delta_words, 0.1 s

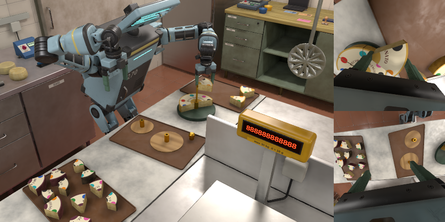R -220 639 1222, 0 100 0, 53 0 85, 110. L 214 888 1686, -1 100 1, 96 1 28, 85. Base. Camera 1003, 0 54 84, 100 1 0

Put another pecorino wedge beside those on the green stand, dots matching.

R right 0 tipaway 0 L right 13 near 58 cw 13 close 4 B500500500
